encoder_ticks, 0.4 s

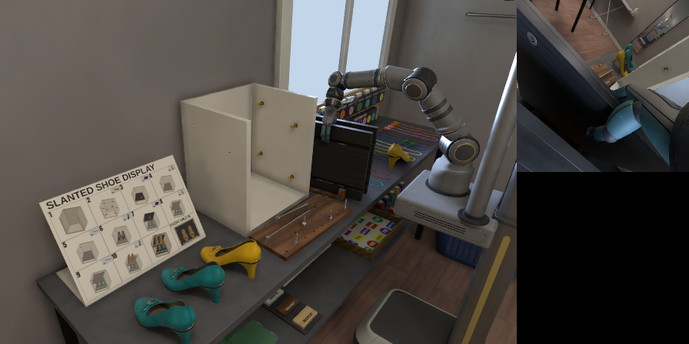R joints -33 34 -40 78 50 85 -110, 496 121 249, 2 -14 -99, -14 98 -14, 34, tips 13 16 105, 20 63 105, 6 62 105. Torso joints 573. Base. Camera -159 1335 773, 57 -69 -45, -76 -65 2
1675,2434,1595,2937,2613,3014,791,34,13,16,105,20,63,105,6,62,105,573,0,0,2048

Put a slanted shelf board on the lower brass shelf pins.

1675,2434,1594,2937,2613,3014,791,22,13,22,105,20,56,105,6,54,105,573,0,0,2048
